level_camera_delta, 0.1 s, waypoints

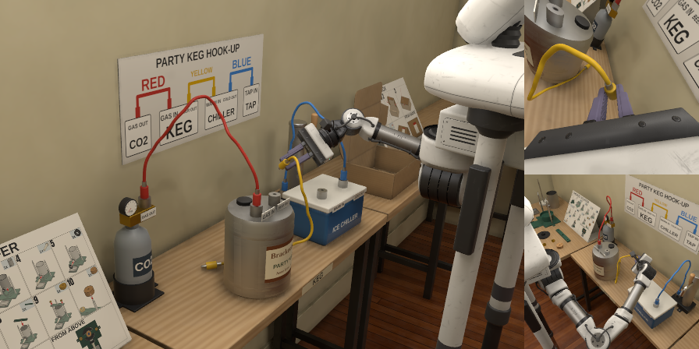R 94 575 1575, -82 46 -34, -57 -68 45, 17. Base. Camera 828, 2 36 93, 100 -4 0

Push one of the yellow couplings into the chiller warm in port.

R539503515477522493483 B500500500
